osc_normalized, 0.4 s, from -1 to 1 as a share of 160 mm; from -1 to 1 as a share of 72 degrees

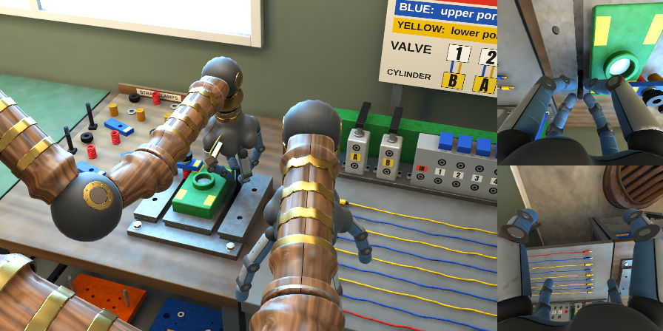R 621 -163 223, 0 0 -100, 0 100 0, 195, tips 0 -110 179, 109 0 179, 0 109 179, -109 0 179. L 658 299 91, 12 13 -98, -99 -6 -13, 26, tips 0 23 179, 23 0 179, 0 -22 179, -23 0 179. Base. Camera 328 -757 952, 25 75 -61, 94 -34 -3

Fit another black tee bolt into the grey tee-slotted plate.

[0.000, 0.000, 0.000, 0.000, 0.000, 0.000, -1.00, 0.000, 0.000, 0.000, 0.000, 0.000, 0.000, 0.000, 0.000, 0.000, 0.000, 0.000, 0.000, -0.138, 0.218, 0.301, -0.004, 0.003, 0.010, 0.73, 0.000, -0.008, -0.001, 0.000, 0.000, 0.000, 0.000, 0.000, 0.000, 0.000, 0.000, 0.000, 0.000, 0.000, 0.000]
